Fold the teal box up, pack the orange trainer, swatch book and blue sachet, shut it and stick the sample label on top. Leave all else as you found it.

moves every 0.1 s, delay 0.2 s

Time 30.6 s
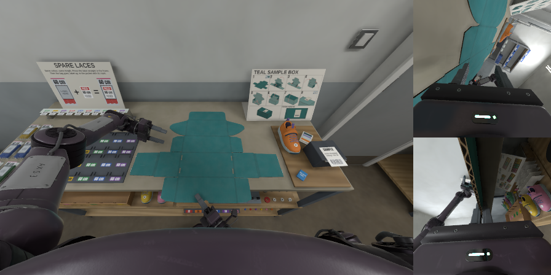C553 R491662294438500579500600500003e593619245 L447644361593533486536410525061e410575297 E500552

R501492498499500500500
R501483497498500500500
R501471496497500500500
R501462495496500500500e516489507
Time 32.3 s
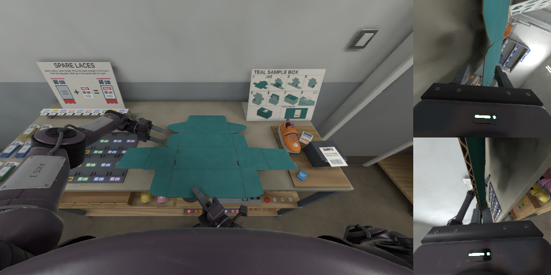C553 R491626290438514577500598482003e606610248 L448644361593533486535410525061e410575297 E500552

L542503496501498495500
L539501496501499495500
L531499497500499496500
L522499498500499497500
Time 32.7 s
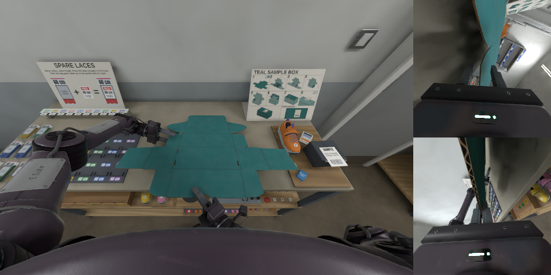C553 R491626290438514577500598482003e606610248 L463646360596526488529407525041e410579295 E500552

L513499498500499498486
L506498499500499497500
L502498499500498495487
L501498499500498495500
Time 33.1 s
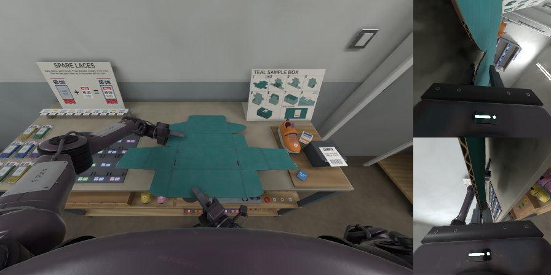C553 R491626290438514577500598482003e606610248 L472646360597522489524406526027e411581295 E500552

L500497498500499495493
L500497499500499495493
R501498499502500500500 L501499498500499496500
L501499498501499498500
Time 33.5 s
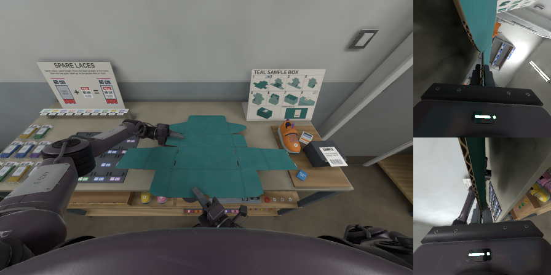C553 R491626290438514577500598482003e606610248 L472645360599514491516405526006e412584294 E500552

R500499499
L500499499500500500500
hold
hold
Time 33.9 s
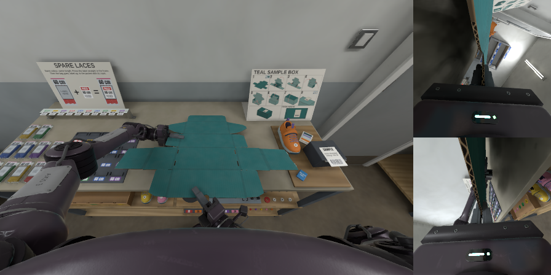C553 R491626289438514577500598482003e606610248 L472645360599510493512404526005e412586293 E500552

R501499499 L501499498
hold
hold
R501501501 L501496501509500499500
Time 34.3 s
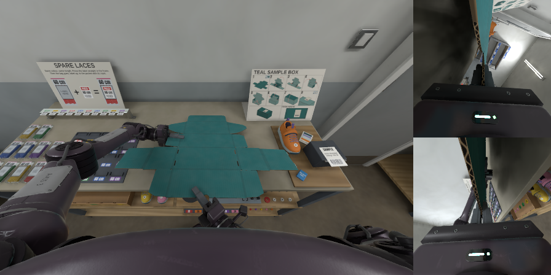C553 R491626290438514577500598482003e606610248 L472645360599510493512404526005e412586293 E500552

R501504502500500500500 L501494504517500498500
R502506503499500499500 L502493504520500498500
R502506503499500499500 L501492503522500498500
R502506503499500499500 L501491502524500497490
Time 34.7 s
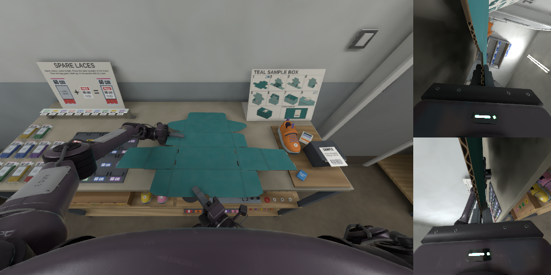C553 R491628290438515577500598481003e607610248 L472643362599509495509401507006e411586292 E500552

R502507504498500499500 L501491500526501497500
R502507504498501499500 L502492497527501498500
R502508505498501499500 L502493495527502498500
R502510505499501499500 L502496493528502499500
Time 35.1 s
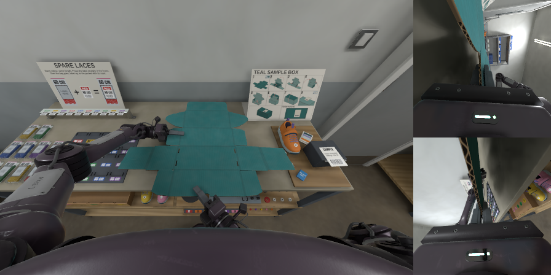C553 R492631292437518576500597477003e608609249 L472640363600505498505405470005e407586290 E500552

R502512503499500499500 L501499492530501499500
R502514503499500499500 L501502489531501499500
R502515503498501500500e498500505 L501504487531501500500
R502513503498501500500 L501503485531502500500
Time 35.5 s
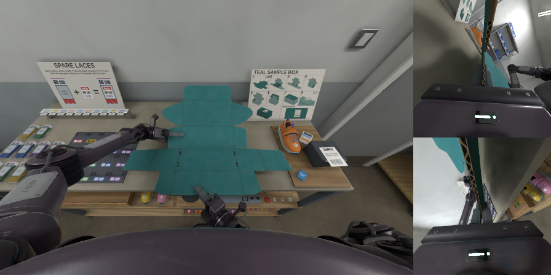C553 R492637294437520575500597474003e608608249 L473639360600504499502426433003e404586287 E500552

R502511504498501499500 L501503484532502500500
R502509505498501499500 L501503482534501500500
R501507506498501499500 L500502480537501501500
R501505506498501499500 L500504479538501501500
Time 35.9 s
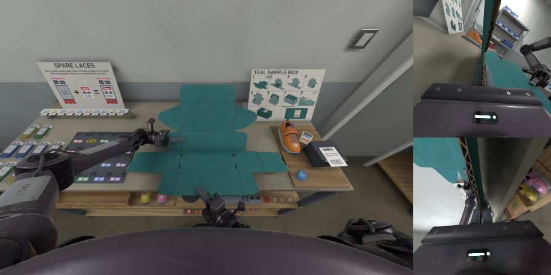C553 R493643295437523574500595470003e608608251 L473641354600504500502467405003e399585283 E500552

R501504507497501499500 L501506479537501500500
R501501506496501499500 L501506483529501501500
R500499505495502499500 L501505489518501501500
R500499504492502499500 L501502496504501500500
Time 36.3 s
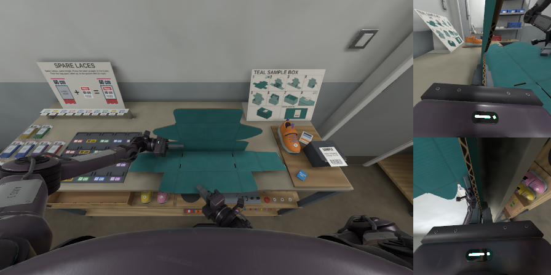C553 R493644298437527572500594465003e609607253 L473644346600505503502521402003e395583281 E500552

R501499503489501499500 L501499503492501500500
R501501504484501499500 L502497509482501500500
R501504505479501499500 L502497513475501500500
R501503507476501499500 L502498514474500500500
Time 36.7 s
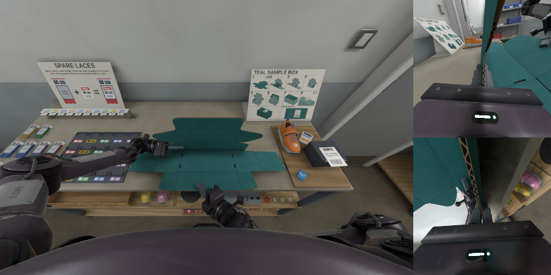C553 R492644300437539567500587450003e611604255 L473644348600505502501514401003e397584282 E500552

R501503509476500499500 L502499513475500500500
R501501510477500499500e507476530 L502499510479501500500
R501499511478500499500e501473539 L502499506484501500500
R501498512478500499500e495477538 L502500504488500500500
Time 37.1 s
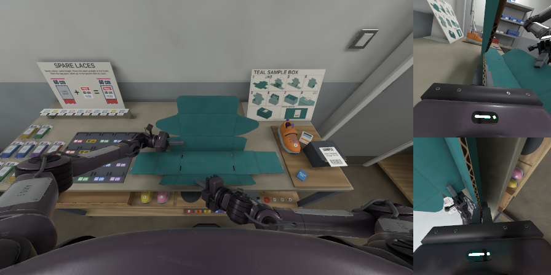C553 R492645303437559550500565424003e615596264 L473644354600505500501481402003e401587284 E500552

R501498514476500499500e488480538 L502499502491500500500
R501496517473500499500
R501496521469500499500 L502498499496501500500
R501500527462500499500 L502499499
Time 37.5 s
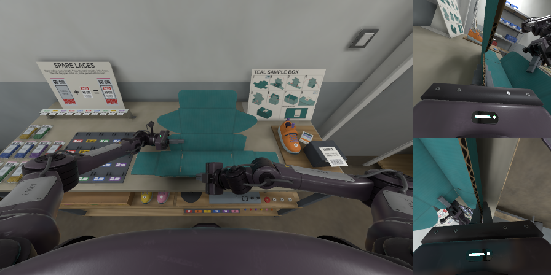C553 R492643310438574524501532405003e611586279 L473644356600505501502471404003e402588285 E500552

R501503529459500499500e464488539
R501507525462501499500e461483538 L503499499497501501500
R501510521466501499500e457479537 L503499499497501501500
R501511516470500499500e453479533
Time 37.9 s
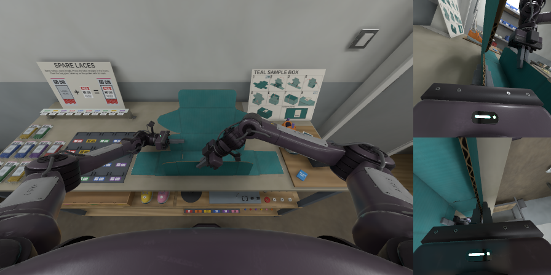C553 R492642322438576478502473404003e596580295 L473645356600504500502468405003e403588284 E500552

R501512513475500499500e449483528
R501512510478500499500e442486523
R501511508482500499500e441491516
R500509505488500498500e450495509 L501498500499501501500
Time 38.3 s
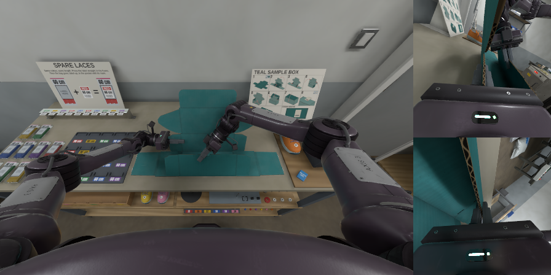C553 R493647329439559448502435424003e575573306 L473645356600504500501467406003e403588284 E500552

R502504498499501498500
R503499490509501499500
R503495484518500499500e547514485
R501493481526499499500e549517479
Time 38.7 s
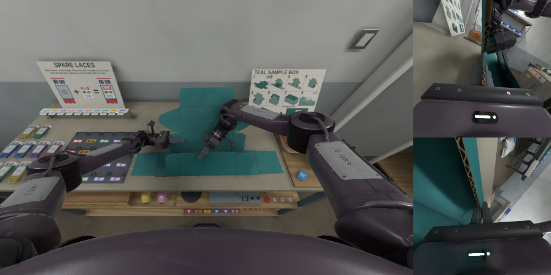C553 R493647330438559448501434425003e575572307 L474645356600504499501466406003e404588285 E500552

R501493480527499499500e541518477
R501496478529499499500e537519473
R500498475533499500500e534522468 L501499499
R501500473536499500500e532522464
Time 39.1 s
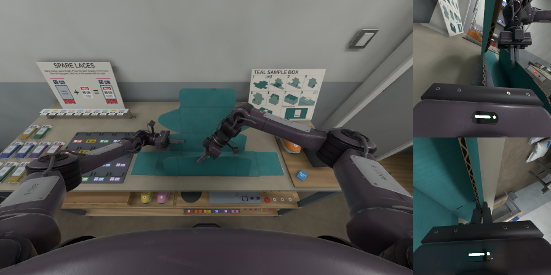C553 R492642323439576477500471404003e595580296 L473644356600504499501466406003e403588285 E500552

R500505472537499500500
R500507475535499500500
R501506484521499500500
R501504495506500500500
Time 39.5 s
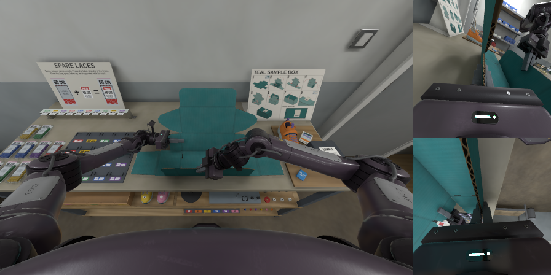C553 R492642312438576520501527404003e609587281 L473644357600504499501467406003e404588286 E500552

hold
R500503500
R500503499500500500523
hold
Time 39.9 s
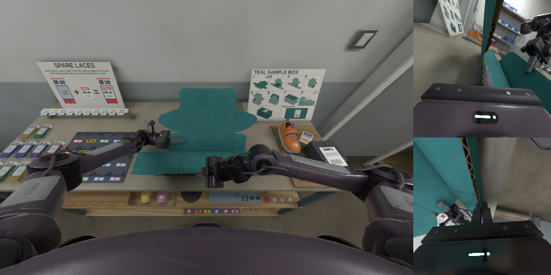C553 R493642310438575524501531405003e610588279 L473644357600504499501466406003e404588286 E500552

hold
hold
hold
R500500498
R503500498
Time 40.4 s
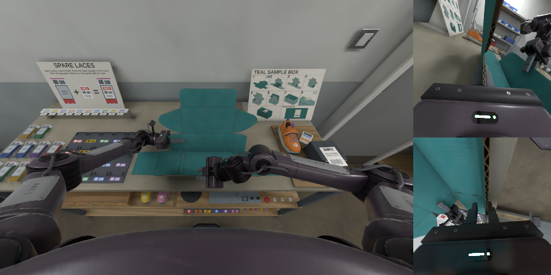C553 R493643310438575524501531405026e610588278 L473645356600505499501466406003e404588285 E500552

R515501499500501495500
R529501499501503490500
R538501499501504488500
R542502499501505487500
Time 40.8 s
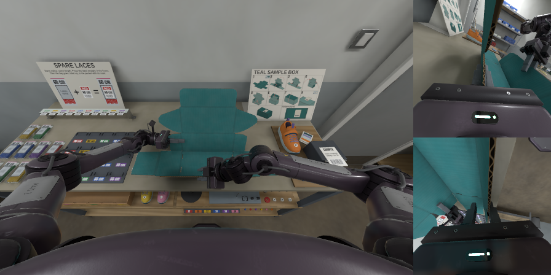C553 R497643310443578525501531405026e612586278 L473644356600505499501466406003e403588285 E500552

R545502499501505485500
R546502499501505484500
R547502499501505484500
R547501499502505485500e505485499
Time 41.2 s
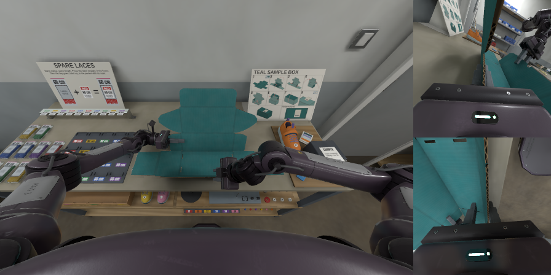C553 R516644310462588530501533406026e617580276 L473644356600505499501466406003e403588285 E500552

R546501499502506485500
R544501499501506486500
R539501498500505487500e502488504
R534500498501504488500e501483508
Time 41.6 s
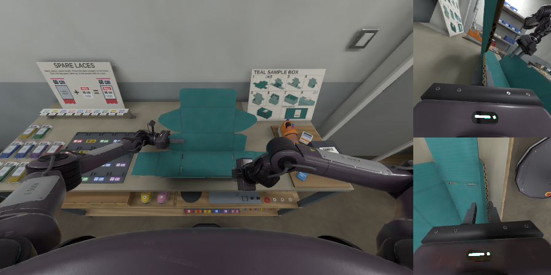C553 R536645310485593535501535406026e620575274 L473645356600505499501466406003e403588285 E500552

R520500499501502493500
R506500499
hold
R500500499500500499474
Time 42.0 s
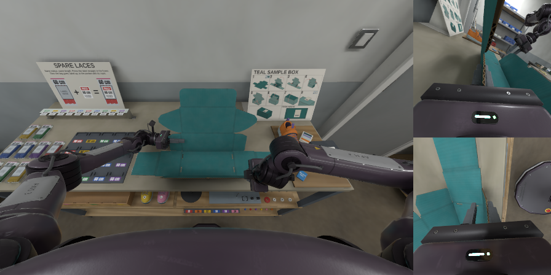C553 R548645310499593536501536407026e621570275 L473645356600505499501466406003e403588285 E500552

hold
hold
R500499499
hold
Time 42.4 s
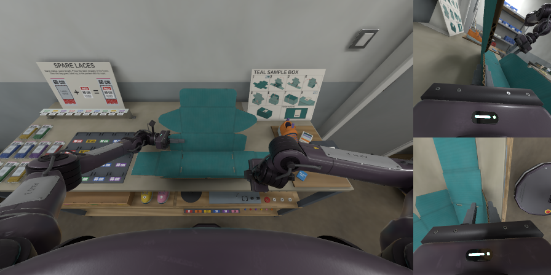C553 R548645310500593536501536407020e620570276 L473645356600505499501466406003e403588285 E500552

hold
hold
hold
R499497504499488496500e499490506
R498496510498475491500e496478514
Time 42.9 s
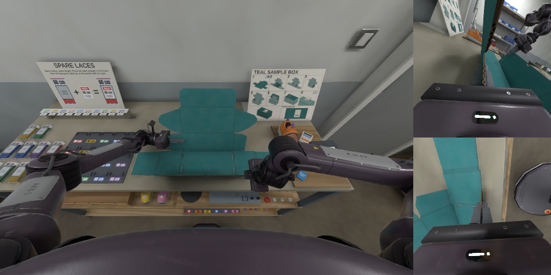C553 R548645310500593536501536407002e620570276 L473645356600505499501466406003e403588285 E500552

R496495513497467488500e493474519
R494495513497463487500e490474520 L500499499500500500500
R492495513497460487500e488483517
R489496512497457487500e486485517
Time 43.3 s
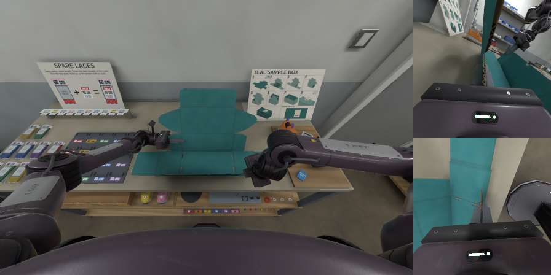C553 R546643316500595532549528418002e617559283 L473645356600505499501466406003e403588285 E500552

R487497511497454486500e481483520
R485498509497453487500e482485520
R484499506497454487500
R483500503497454488500
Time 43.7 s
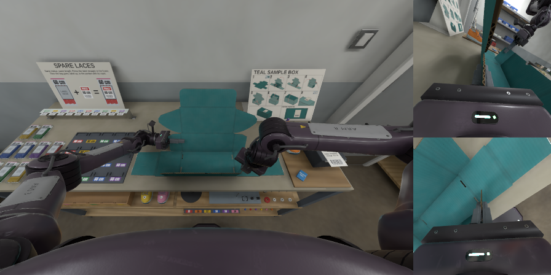C553 R541642321500596527591511460002e610552292 L473645356600505499501466406003e403588285 E500552

R484501500497455489500
R486501498497458490500
R488501495497461491500
R490502494497465492500e485494510
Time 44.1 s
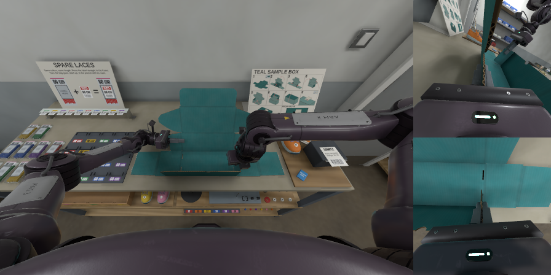C553 R534641322499597523596494528002e602550298 L473644356600505499501465406003e403588285 E500552

R493501494497470493500
R495501494497476495500
R498501494498483496500
R500500496499491497500
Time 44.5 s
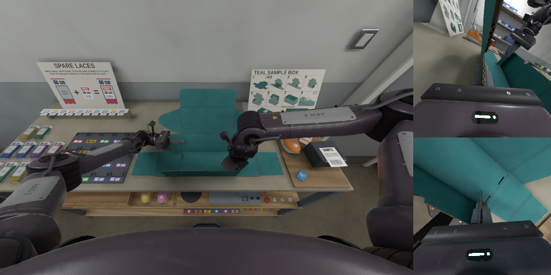C553 R529643321499598519569487571002e598549300 L473645356600504500501465406003e404589285 E500552

R503499499500504500500
R506499502501516502500
R510498503503527505500
R513497503504536507500
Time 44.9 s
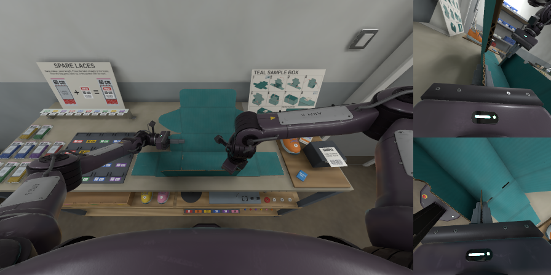C553 R529643320499598519565487574002e598549300 L473645356600504500501465406003e404588285 E500552

R514497502504537508500
R513498500503533507540e509503494
R508499499502520504540e504501497
R503499499500507501540
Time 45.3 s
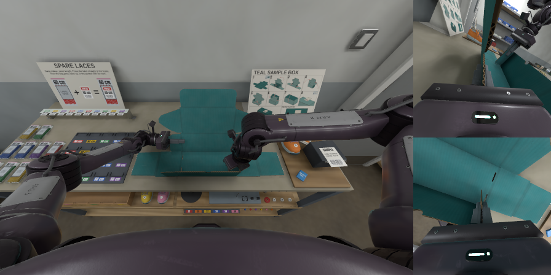C553 R533642322499597525594493532002e604551297 L473645356600505500501465406003e403588285 E500552

R501500499499501500540
hold
hold
R500497498
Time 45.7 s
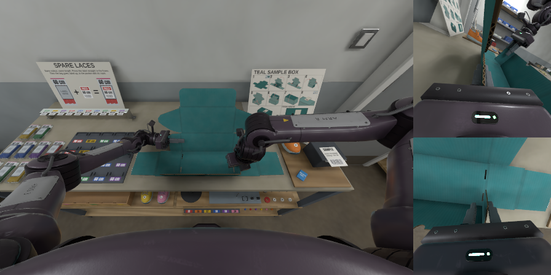C553 R535642322499597526598495521041e604551296 L473645356600505500501466406003e403588285 E500552

R501489496501502500500e499489500
R503480494502502501470e502480497 L501499498
R507474495504498503500e516481485
R514474499506492505500e529487471
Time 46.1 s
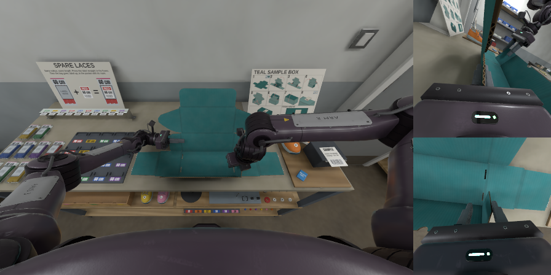C553 R535639321500596526598495520045e605546295 L473645356600505499501465406003e403588285 E500552

R520483509507483506500e542497455
R524492517508475507500
R527497521509472508500
R527499522509471508500
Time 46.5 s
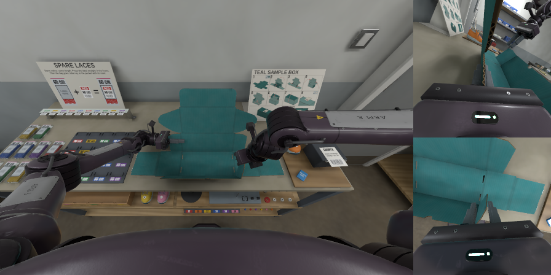C553 R542630323486593534593500538014e622545277 L473645356600504500501466406003e403588285 E500552

R526501524510470509500
R524504526511470510500
R519512530511471513500
R513520534510472517500
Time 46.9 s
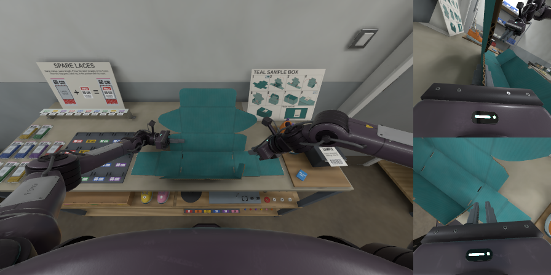C553 R553630334459584534567503574015e631551257 L473644356600505499501466406003e403588285 E500552

R508525534508475519500
R503526532504479518500
R499525528498483515500
R494520523492487510500
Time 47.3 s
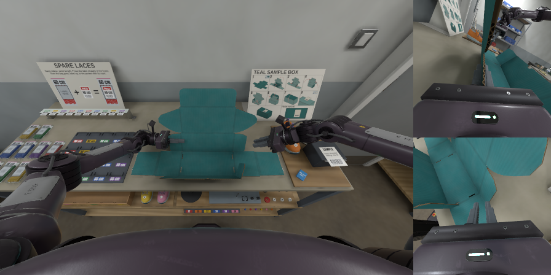C553 R559639349427566521531504595015e625556271 L473645356600505499501465406003e403588285 E500552

R491517519487490507500
R491515517485492505500
R492512514486493503500
R494507510490495502500
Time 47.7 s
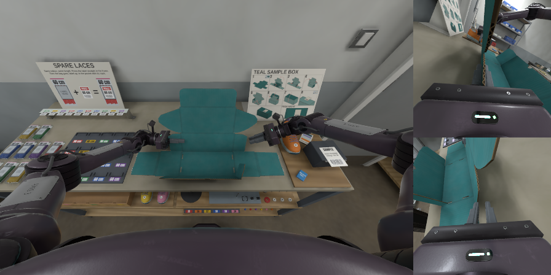C553 R556649360416554497510522597015e607565292 L473645356600505499501466406003e403588285 E500552

hold
R499499499499500500500
hold
hold
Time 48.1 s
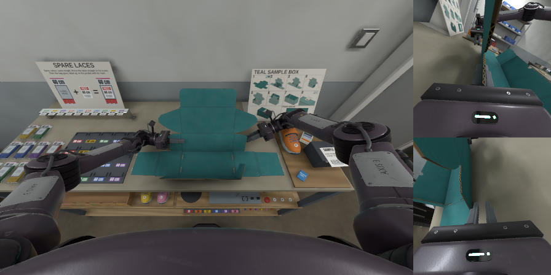C553 R555652363415551485504534594015e596571298 L473645356600505499501465406003e403588284 E500552

hold
hold
R499499498
hold
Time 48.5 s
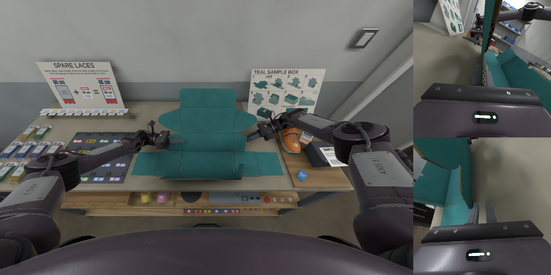C553 R554652364415551485504534594015e596571299 L473645356600505499501465406003e403588285 E500552

hold
R494498496500499501500
R488497493500498503500
R487497492500498503500
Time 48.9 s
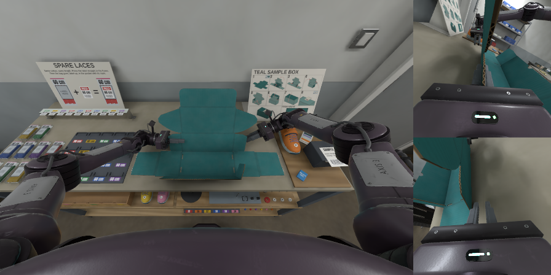C553 R554652364415551485504534594015e596571299 L473645356600505499501466406003e403588285 E500552

R490497492500498503500
R496495490501500501500
R501494485500502499500
R502491480500505499500
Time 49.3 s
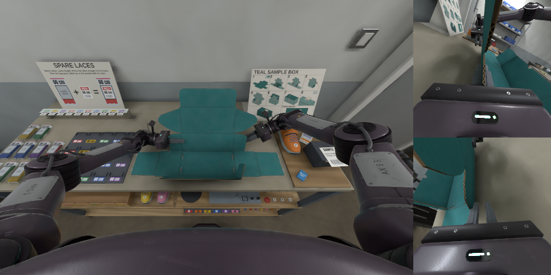C553 R549651361414547482499535594015e598570297 L473645356600505499501465406003e403588285 E500552

R498491475500506498500
R492490473500506498500
R485490475500507498500
R480492481500507497500
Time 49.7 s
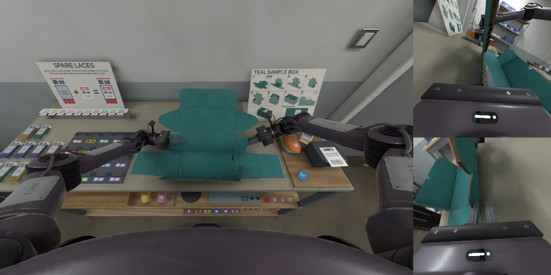C553 R549648352414550489508534594014e612564287 L473644356600504498499465406003e403588285 E500552

R477494486500507497500
R475496491500507498500
R475498495500507498500
R479499498500508498500
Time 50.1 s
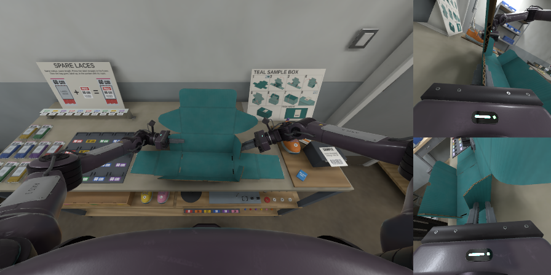C553 R540645345416554499520533592014e619563280 L473644356600504498499465406003e404588285 E500552

R484499501500508498500e499499502
R486500503500507498500e497500504
R491500503501506497500
R510496496507501498500
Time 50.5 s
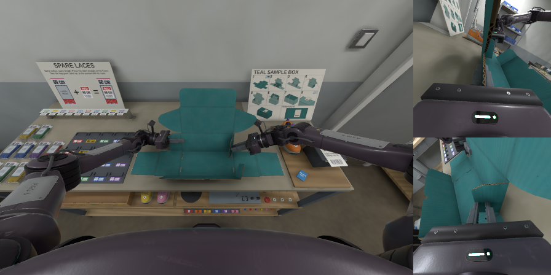C553 R532645345418557509532532589015e620563279 L473645356600505500501466406003e403588285 E500552

R530490489513496498500
R541487486515494498500
R542486486515493498500
R541487486513494497500
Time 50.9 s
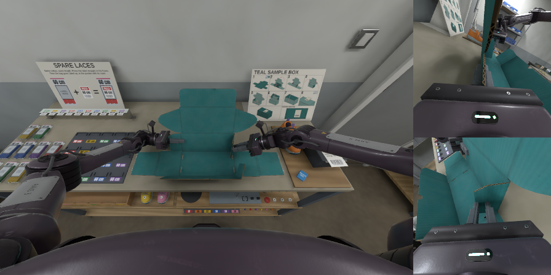C553 R539642343420558516533519593015e626560269 L473645356600505499501465406003e403588285 E500552

R540486487511495497500 L499499499
R540483487507496497500 L498496499500500498500
R542481488503497497500 L497492499501500496500
R542479488500498496500 L496489499501500494500
